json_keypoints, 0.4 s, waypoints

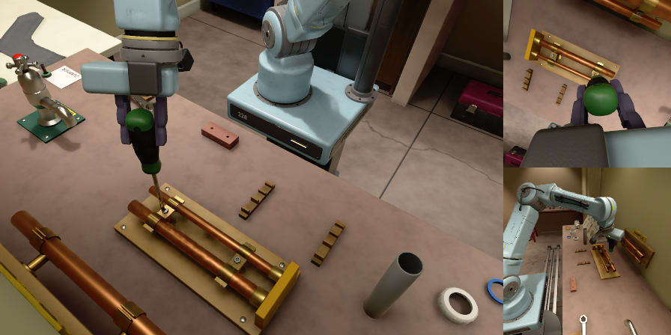R 586 112 223, 36 23 -90, 58 -82 2, 31. Camera 783 395 530, -55 -37 -75, -59 81 3
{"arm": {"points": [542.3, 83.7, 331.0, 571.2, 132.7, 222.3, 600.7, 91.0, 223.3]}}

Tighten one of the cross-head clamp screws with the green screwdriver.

{"arm": {"points": [547.9, 125.8, 326.6, 600.2, 135.5, 217.2, 595.1, 96.9, 218.3]}}
